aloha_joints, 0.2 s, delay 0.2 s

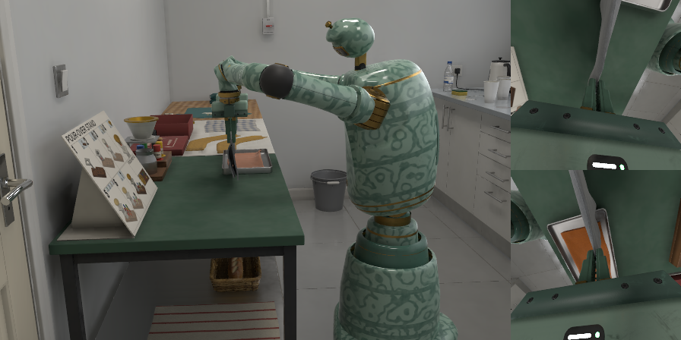R joints 113 11 -83 73 140 -124 8, 568 -30 160, 0 0 -100, 99 16 0, 4. L joints 127 37 -103 96 144 -110 11, 533 180 161, -2 1 -100, -99 -15 1, 4. Torso joints 208. Base. Camera 202 1802 492, 15 -96 -25, -99 -15 -2
[2.225, 0.642, -1.798, 1.680, 2.517, -1.913, 0.198, 0.04, 1.971, 0.187, -1.457, 1.282, 2.435, -2.173, 0.139, 0.04, 0.208, 0.000, 0.000, 0.000]

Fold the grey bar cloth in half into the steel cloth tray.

[2.208, 0.317, -1.796, 1.383, 2.562, -1.889, 0.220, 0.01, 1.959, 0.374, -1.426, 1.252, 2.452, -2.258, -0.040, 0.02, 0.209, 0.000, 0.000, 0.000]
